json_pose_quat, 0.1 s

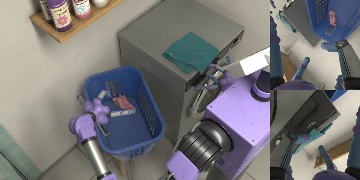R 425 -344 868, 97 3 -26, 25 9 96, 39, tips 0 -30 179, 146 0 157, 0 29 179, -146 0 157. L 581 270 999, 41 -71 -57, -29 49 -82, 59, tips 0 39 179, 144 0 160, 0 -39 179, -144 0 160. Camera -157 644 2226, 47 -35 -81, -65 -76 -5
{"right": {"position": [0.425, -0.344, 0.868], "rotation": [0.442, 0.526, 0.592, 0.420], "gripper": 0.039, "thumb": [0.000, -0.030, 0.179], "index": [0.146, 0.000, 0.157], "middle": [0.000, 0.029, 0.179], "ring": [-0.146, 0.000, 0.157]}, "left": {"position": [0.581, 0.270, 0.999], "rotation": [0.118, -0.230, 0.856, -0.447], "gripper": 0.059, "thumb": [0.000, 0.039, 0.179], "index": [0.144, 0.000, 0.160], "middle": [0.000, -0.039, 0.179], "ring": [-0.144, 0.000, 0.160]}}

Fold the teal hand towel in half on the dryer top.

{"right": {"position": [0.425, -0.342, 0.846], "rotation": [0.445, 0.512, 0.600, 0.423], "index": [0.147, 0.000, 0.157]}, "left": {"position": [0.581, 0.269, 0.999], "index": [0.146, 0.000, 0.157], "middle": [0.000, -0.040, 0.179], "ring": [-0.146, 0.000, 0.157]}}
